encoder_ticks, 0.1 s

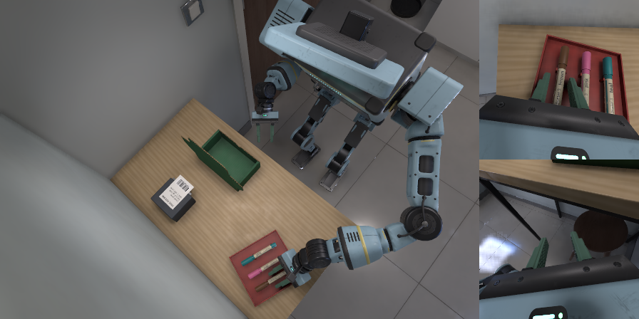R joints -11 2 3 137 43 -59 130, 321 -158 746, 62 53 -57, 65 -76 0, 44. L joints 99 42 -89 78 -127 33 36, 721 245 822, 70 -23 -68, -31 -95 1, 35. Torso joints 394. Base. Camera 728 247 2040, -19 -31 -93, -68 73 -10
1928,2068,2081,3609,2534,1382,3527,44,3179,2522,1037,2934,599,2427,2457,35,394,0,0,2048

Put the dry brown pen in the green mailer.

1928,2068,2081,3609,2535,1382,3526,44,3178,2521,1037,2937,595,2429,2460,12,394,0,0,2048
